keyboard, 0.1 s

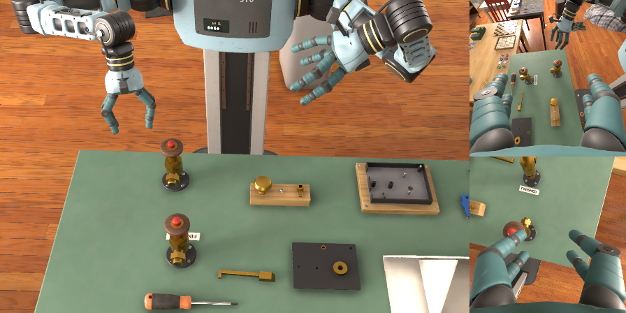R -234 947 896, 9 91 -40, -98 0 -22, 61, tips 19 -39 131, 19 39 131, -19 38 131, -19 -39 131. L 137 735 833, -81 59 1, 9 11 99, 112, tips 19 66 131, 19 -66 131, -19 -66 131, -19 66 131. Base. Camera 1159, 1 77 64, 100 -1 0

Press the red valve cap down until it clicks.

R> a1 x1
